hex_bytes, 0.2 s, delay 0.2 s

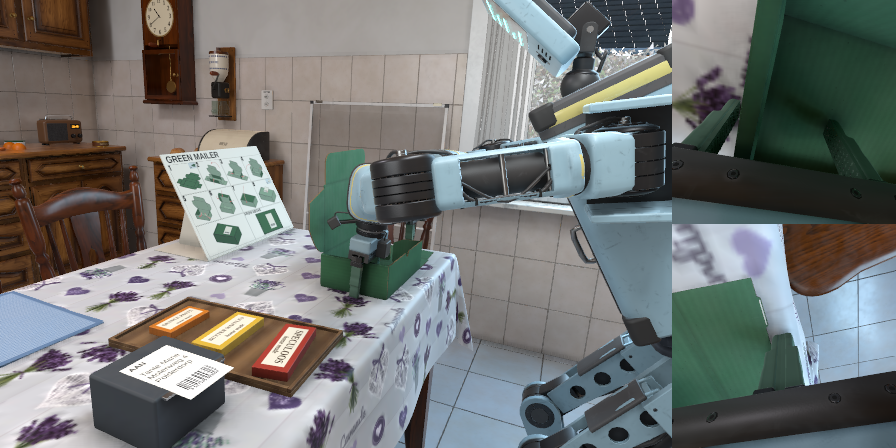R 231 381 1343, 0 100 1, 44 -1 90, 0. L 74 379 992, -7 100 7, 43 -3 90, 91. Base. Camera 394, 1 24 97, 100 -3 0

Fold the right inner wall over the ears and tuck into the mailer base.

7F87F57AD87D7F6814FFF8008008008008008002DE800800800
